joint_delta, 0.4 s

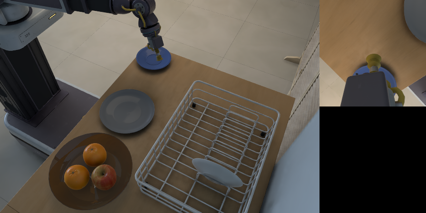R joints -9 93 50 77 -16 -70 43, 730 59 124, 42 -20 -89, -50 -86 -5, 40. Torso joints 610. Camera 1085 -587 809, -29 53 -80, 88 48 0

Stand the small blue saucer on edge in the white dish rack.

R483478464464640533557500
